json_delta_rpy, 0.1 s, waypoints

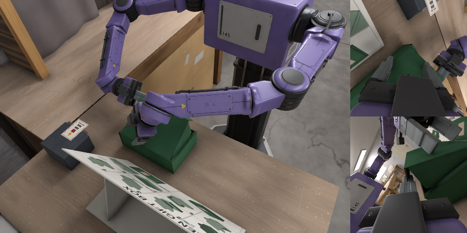R 498 -126 109, -9 100 0, 74 7 -67, 2. L 616 -83 107, 2 -58 -82, -62 -64 44, 80. Camera 907 373 737, -48 -46 -75, -63 77 -6

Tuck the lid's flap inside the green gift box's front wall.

{"right": {"position": {"x": -4.0, "y": -0.6, "z": 4.4}, "rotation": {"roll": -1.0, "pitch": 9.0, "yaw": -0.1}, "grip": 0.27}, "left": {"position": {"x": 0.0, "y": -0.5, "z": -2.8}, "rotation": {"roll": -0.4, "pitch": 0.8, "yaw": 0.5}}}
